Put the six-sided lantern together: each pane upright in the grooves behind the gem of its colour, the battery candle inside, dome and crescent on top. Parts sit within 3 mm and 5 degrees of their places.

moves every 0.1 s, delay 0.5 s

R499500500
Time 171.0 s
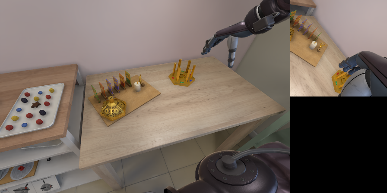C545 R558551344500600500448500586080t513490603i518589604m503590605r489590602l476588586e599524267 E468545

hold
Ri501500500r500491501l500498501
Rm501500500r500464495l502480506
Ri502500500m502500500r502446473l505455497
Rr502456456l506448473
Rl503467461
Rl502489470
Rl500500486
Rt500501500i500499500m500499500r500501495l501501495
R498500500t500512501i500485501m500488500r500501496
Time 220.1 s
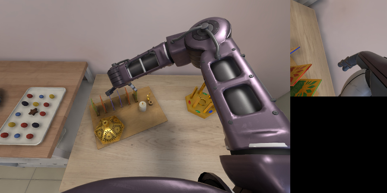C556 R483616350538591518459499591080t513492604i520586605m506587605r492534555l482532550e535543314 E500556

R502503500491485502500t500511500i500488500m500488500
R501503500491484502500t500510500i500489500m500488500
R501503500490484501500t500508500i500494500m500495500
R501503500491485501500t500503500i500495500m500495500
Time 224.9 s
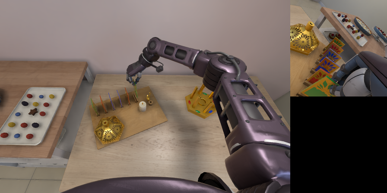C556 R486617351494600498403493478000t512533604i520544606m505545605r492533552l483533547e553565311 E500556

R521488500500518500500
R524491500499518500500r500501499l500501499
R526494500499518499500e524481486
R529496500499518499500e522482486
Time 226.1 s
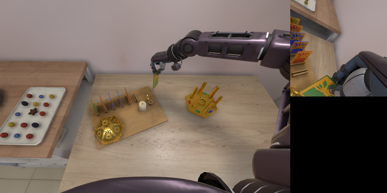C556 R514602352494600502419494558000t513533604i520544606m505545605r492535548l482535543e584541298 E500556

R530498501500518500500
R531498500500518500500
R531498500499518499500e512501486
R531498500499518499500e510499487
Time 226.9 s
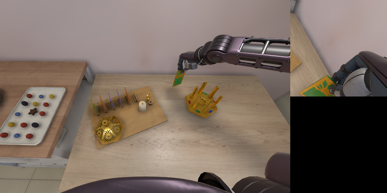C556 R542600352496600503462495592000t513533604i520544606m505545605r491536547l482535543e597539284 E500556

R531499500499518499500
R530498501499518499500
R529498501500518500500
R526499500500518500500
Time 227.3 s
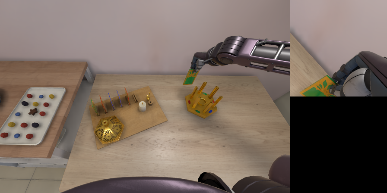C556 R556600353497600504489496599000t513533604i520544606m505545605r491536547l482535543e602539279 E500556

R524499500500518499500
R521500501500517499500
R519501501499516499500
R517502500499512499500
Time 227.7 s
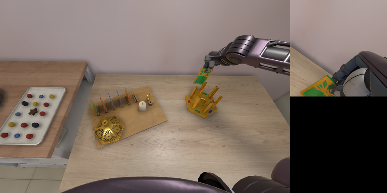C556 R570600353499600503517497599000t513533604i520544606m505545605r491536547l482535543e604540275 E500556

R514503500500506499500
R508502500e501499498
R502501499500501500500e500497499
hold
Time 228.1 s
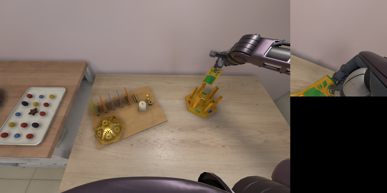C556 R581600354500600503542497591000t513533604i520544606m505545605r491536547l482535543e605541274 E500556

hold
hold
hold
R498499500
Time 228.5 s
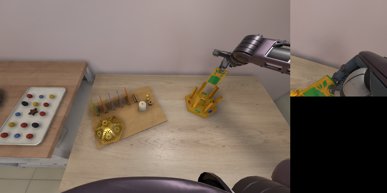C556 R586601354501600502550497587000t513533604i520544606m505545605r491536547l482535543e605541274 E500556

hold
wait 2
R499499499501501497500
R498498499502502494500
R497498499503503493500
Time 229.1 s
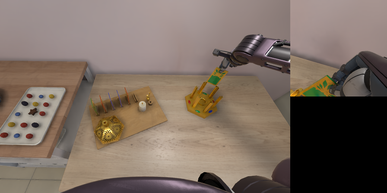C556 R586601354501600502550498586000t513533604i520544606m505545605r491536547l482535543e605541274 E500556

R498499499502503493500
R498499499501502496500
hold
hold
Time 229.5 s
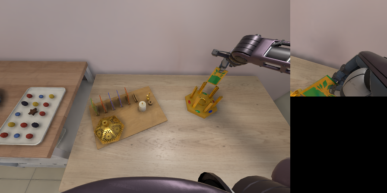C556 R586601354504600503551495586000t513533604i520544606m505545605r491536547l482535543e605541274 E500556

hold
R499503500
R499506500500499499500m500493496
R499507499
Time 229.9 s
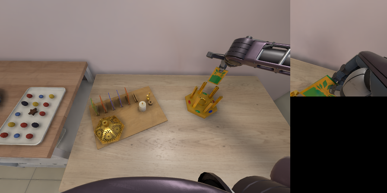C556 R586600354511599505553489584000t513533604i520544606m505545605r491536547l482535543e604540276 E500556

R499508499
R499510499
R499514499
R499521500
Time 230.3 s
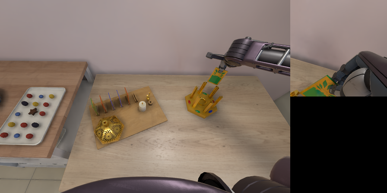C556 R586602354512599505553489584000t513533604i520544606m505545605r491536547l482535543e603541276 E500556

R499527500
R499530499
R499531499
R499527499
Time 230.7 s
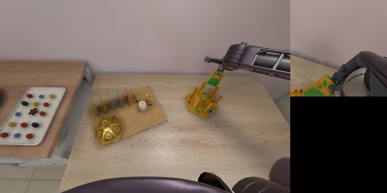C556 R586607354512599505553489584000t513533604i520544606m505544605r491536547l482535543e603543277 E500556

R499522499
R499515499
R499509499
R499504499
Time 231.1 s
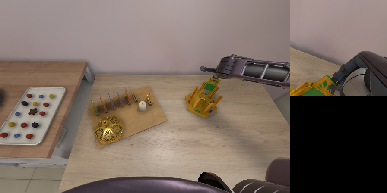C556 R586618354512599505553489584000t513533604i520544606m505544605r491536547l482535543e602547279 E500556

hold
hold
R499499500t502509498i498494498m500496498
R499500500t501503499i499498499m500498499
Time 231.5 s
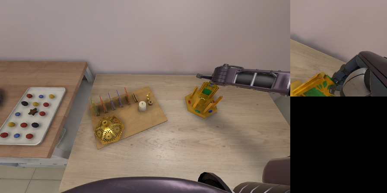C556 R586627354512599505553489584000t513533604i520544606m505544605r491536547l482535543e601552282 E500556

Rt500499500i500501500m500501500
Rt500497500i500503500m500503500
Rt500495500i500505500m500505500
Rt500492500i500510500m500508500r500500503l500498502
Rt500496499i500507499m500506500r500499503l500499502
Rt500498500r500498506l500498505
R499497499r500500503l500500503
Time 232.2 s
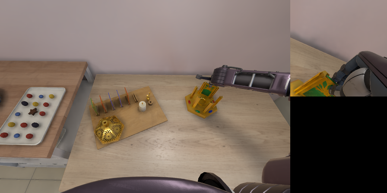C556 R586628354512599505553489584001t513532605i520545606m505545605r491536547l482535543e600553282 E500556

R499490499r500500503
R497482499500499500500r500500502l501500501
R490478498500494500500r500500502l501500501
R484481498499488500500l500500501
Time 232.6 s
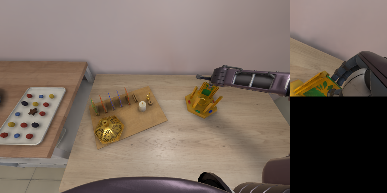C556 R586628354512599505553489584015t513525604i520553605m505553605r491535550l482534545e600553282 E500556

R481487498499484500500r500500501l500500501
R480494498499482500500l500500501
R478497498499482501500
R476498497499482501500r500499501
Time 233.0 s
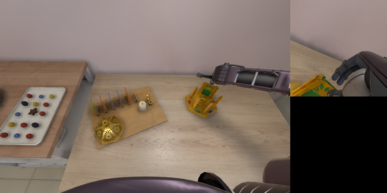C556 R585624354512599506552489585015t513525605i519554605m505553605r491534553l481534548e601551281 E500556

R474499497500482500500
R471499498500482500500e498496503
R469500498499481501500e495495507
R469500497499481501500e494495508
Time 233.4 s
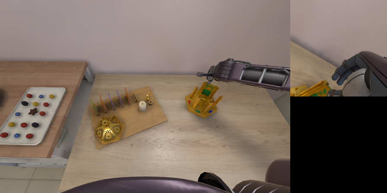C556 R578619353511599507532490594015t513525605i519554605m505553605r491534555l482533549e603549279 E500556

R469500497499481500500e494497508
R469500497499482500500e495502507
R469500497499482501500e495504507
R469500497499482501500
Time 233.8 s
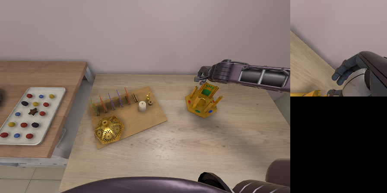C556 R565618353508599509502491600015t513525605i519554605m505553605r492534556l482533549e602548280 E500556

R470500497499482500500
R469500497499481500500
R469500497499481501500e490498511
R469500497500482501500
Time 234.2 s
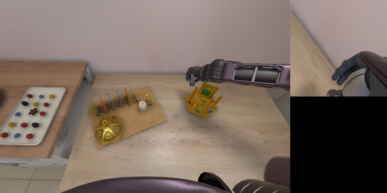C556 R553619352505599509477493597015t513525605i519554605m505553605r492534556l482533549e600547283 E500556

R470500498500482500500e484496515
R469500498499481500500e485498514
R469500497499482501500e487503512
R469500497499482501500e483501514
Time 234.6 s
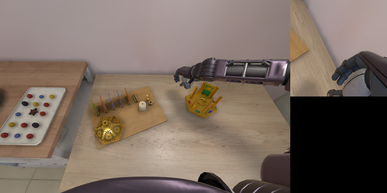C556 R540619351502600508451494587015t513525605i519554605m505553605r492533556l482533549e596546288 E500556

R469500497499481500500e482503514
R469500497500481500500e484508512
R469500496500481500500e483513512
R469500496499481500500e484516510
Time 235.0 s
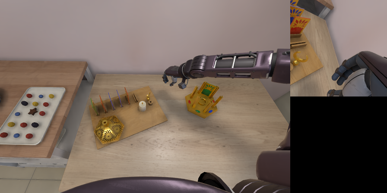C556 R525619350499600507426494567015t513525605i519554605m505553605r492533556l482533549e588546295 E500556

R469500497499481501500e481518511
R469500497499482501500
R469500497500482500500
R469500497500481500500
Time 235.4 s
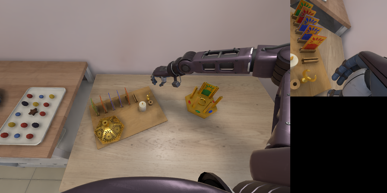C556 R513620349497600506412495547015t513525605i519554605m505553605r492533556l482533549e582548300 E500556

R470500498500481500500
R472501498499482500500
R475501497499482500500
R477501497500482500500
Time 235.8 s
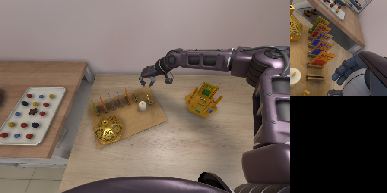C556 R500619348495600503402495521015t513525605i519554605m505553605r492533556l482533549e573554305 E500556

R478502498500483500500
R479504498500485501500
R482506498500489501500
R487507498500493500500
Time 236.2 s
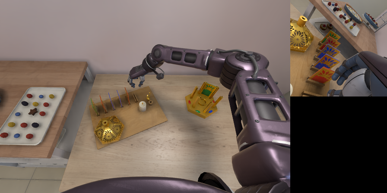C556 R486620348495600500401495489015t513525605i519554605m505553605r492533556l482533549e557562311 E500556

hold
hold
hold
R499500499
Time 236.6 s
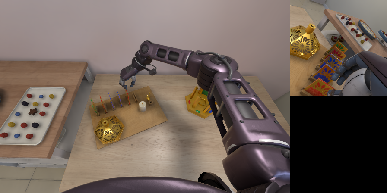C556 R478621347494600498406494468015t513525605i519554605m505553605r492533556l482533549e547565312 E500556

hold
R499503499
R500507499e498501500
R500512498
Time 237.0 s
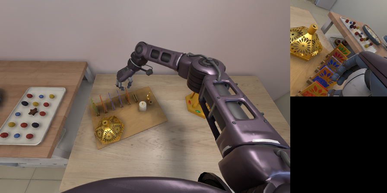C556 R475623347494600498408493462015t513525605i519554605m505553605r492533556l482533549e542567312 E500556

R499515498500500499500
R499514498
R500512499t500503499i500499500m500498500l501499501
R500508499500500500500t500506499i500497500m500495500
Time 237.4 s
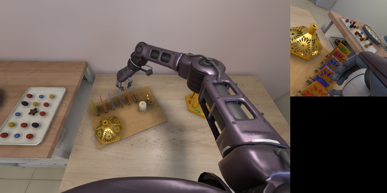C556 R475623347494600498408494462015t513525605i519554605m505553605r492533556l482533549e541567312 E500556

R499504499t500505500
Ri500496500m500495500
R499500499t500503500i500496500m500495500
Rt500504500i500496500m500495500
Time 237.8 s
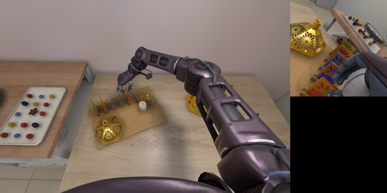C556 R475629346495600497408494462015t513525605i519554605m505553605r492533556l482533549e540570312 E500556

Rt500505500i500496500m500495500
Rt500499500i500496500m500499500
R500494499i500496500m500500499
R500486499t500503499m500498499
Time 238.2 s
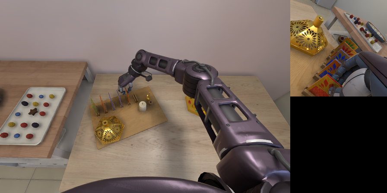C556 R475632346495600497408494462006t513530604i520550605m505548605r492533556l482533550e539572311 E500556

R500475499500501500500t500509497i500499499m499495498r500500499l500500499
R502465499500503500500t501514496i499498499m499494498r500500498l500500498e514477505
R511459499500505499500t501515495i499497498m499493497r500500497e523473504
R523458498500506499500i499495498l501500498e533472501
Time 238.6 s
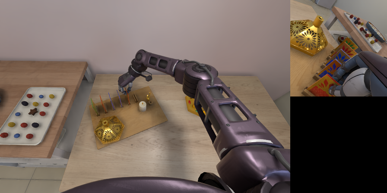C556 R475632346495600497408494462001t513532605i520546605m506545606r492533556l482533550e539572311 E500556

R536466497499506500500t501512496i499494497r500500497l501500498e543477495
R545478497499506500500m500492496e545486491
R550487498499506500500r500500498l500500498e545492487
R551492498500506499500m499493496r500500498l500500498e545493483
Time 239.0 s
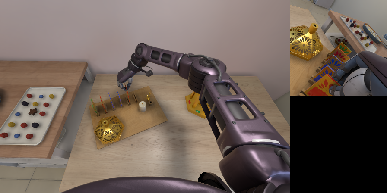C556 R475622346494600498407494464000t513532604i520545605m505544606r492533555l482533549e543565312 E500556

R551494497500506499500e541495482
R552493497500505499500r500500498l500501498e539497479
R552494497500505499500e534496480
R551496497499505499500e532496477
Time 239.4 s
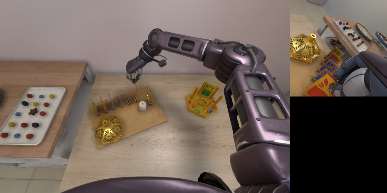C556 R490608346495600498404495473000t513533605i520545605m505544606r492533552l483533547e560556310 E500556

R551494497499505500500r500501499l500501499e530497476
R551494497500505500500e526497478
R551494497500506499500
R551494498500506499500
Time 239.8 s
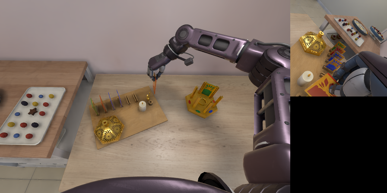C556 R513604345495600499402495481000t513533605i520545605m505544605r492533550l482533545e579553302 E500556

R550496497499506499500t500513495r500501499l500501499
R547497497499506499500
R536499498500504499500
R523502499500502499500e505498493
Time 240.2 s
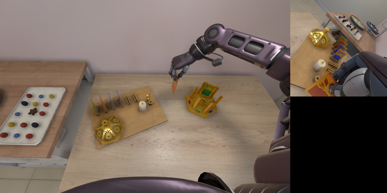C556 R536602343495600498401495489000t513533605i520545605m505544605r492534548l482534543e592552292 E500556

R511502499500501499500r499501500
hold
R499500499
hold
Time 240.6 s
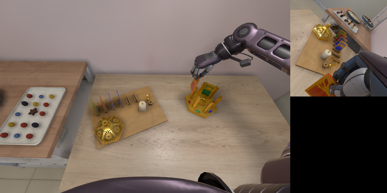C556 R558600342496600498400496499000t513533605i520545605m505544605r492535547l482535543e600552283 E500556

hold
R499502499501497500500
R499506499501492501500
R499508499501492501500
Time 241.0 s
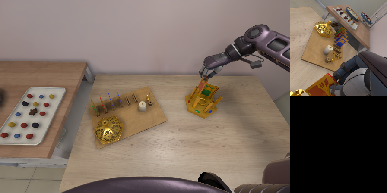C556 R565602342496600498400496501000t513533605i520545605m505544605r491535547l482535542e601552281 E500556

R500508500
R500509499
R499512499
R499519499
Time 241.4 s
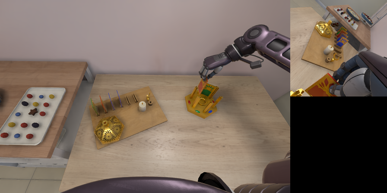C556 R565602342496600499400496499000t513533605i520545605m505544605r491536547l482535542e601552281 E500556

R499526499
R499530499
R499531499
R499528499e495510505
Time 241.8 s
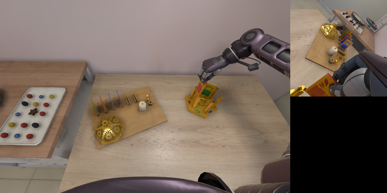C556 R565606342495600499400495492000t513533605i520545605m505544605r491536547l482535542e600554283 E500556

R499524499
R499517499t500512496m500492496
R499512499
R499505500
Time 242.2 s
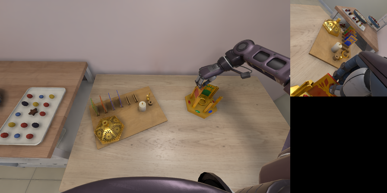C556 R565617342495600499400495492000t513533605i520545605m505544605r491536547l482535542e598559284 E500556

R499501499
hold
hold
R499500500t500511496i499495498m499494496
